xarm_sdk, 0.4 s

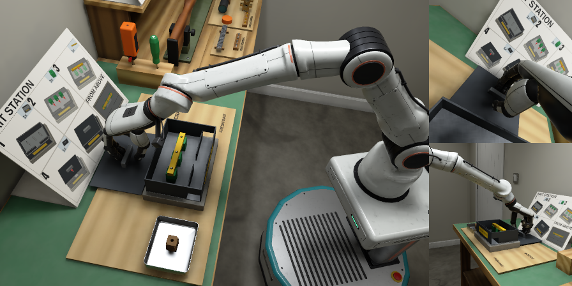R 817 -172 45, 4 -2 -100, 93 -36 4, 30, tips 21 41 177, 34 92 178, 9 92 178, -14 57 94, -30 56 84. Base. Camera 740 451 852, -17 -60 -78, -98 20 6
arm.set_servo_cartesian([817.2, -172.4, 45.4, 177.6, 0.0, 68.7])
arm.set_gripper_position(187)
arm.move_thumb(20.8, 40.7, 176.6)
arm.move_index(33.8, 91.9, 178.1)
arm.move_middle(8.8, 91.9, 177.9)
arm.move_ring(-13.8, 57.2, 94.0)
arm.move_little(-30.2, 55.6, 84.2)
base.move(0.0, 0.0, 0.0)

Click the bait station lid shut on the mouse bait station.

arm.set_servo_cartesian([818.2, -172.4, 46.3, 177.6, 0.1, 68.7])
arm.set_gripper_position(141)
arm.move_thumb(20.8, 46.7, 176.6)
arm.move_index(33.8, 86.9, 178.1)
arm.move_middle(8.8, 86.9, 177.9)
arm.move_ring(-13.9, 57.3, 93.7)
arm.move_little(-29.9, 55.5, 84.1)
